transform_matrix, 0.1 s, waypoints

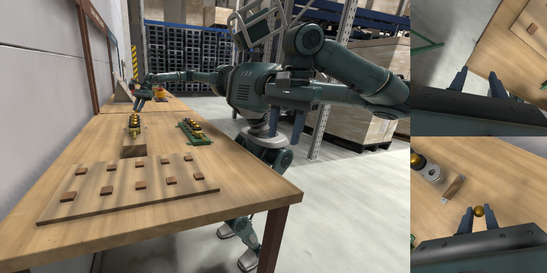R 526 -400 80, 47 36 -81, 62 -78 2, 25. L 302 448 164, 0 -1 -100, 20 -98 1, 48. Base. Camera 674 740 307, -44 -83 -33, -89 46 4
right matrix: 0.624 0.622 0.472 0.526 0.510 -0.783 0.357 -0.400 0.591 0.018 -0.806 0.080; gripper: 0.025
left matrix: 0.981 0.196 0.000 0.302 0.196 -0.981 -0.010 0.448 -0.002 0.009 -1.000 0.164; gripper: 0.048
base: 0.000 0.000 0.000

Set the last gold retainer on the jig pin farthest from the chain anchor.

right matrix: 0.443 0.831 0.337 0.462 0.673 -0.557 0.487 -0.332 0.592 0.012 -0.806 0.091; gripper: 0.000
left matrix: 0.982 0.189 0.000 0.302 0.189 -0.982 -0.007 0.449 -0.002 0.007 -1.000 0.164
